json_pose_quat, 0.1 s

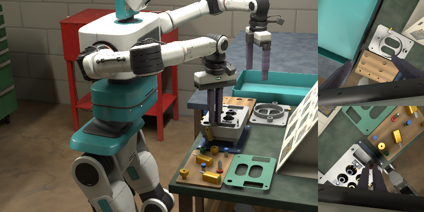R 421 -125 103, -1 -1 -100, -77 -64 1, 11. L 483 261 148, 0 0 -100, 59 -81 0, 128. Base. Camera 826 -1628 794, -34 86 -38, 93 36 -4
{"right": {"position": [0.421, -0.125, 0.103], "rotation": [0.004, 0.906, -0.423, -0.001], "gripper": 0.011}, "left": {"position": [0.483, 0.261, 0.148], "rotation": [0.000, 0.951, 0.308, -0.001], "gripper": 0.128}, "base": [0.000, 0.000, 0.000]}

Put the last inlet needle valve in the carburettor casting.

{"right": {"position": [0.421, -0.125, 0.100], "gripper": 0.000}}
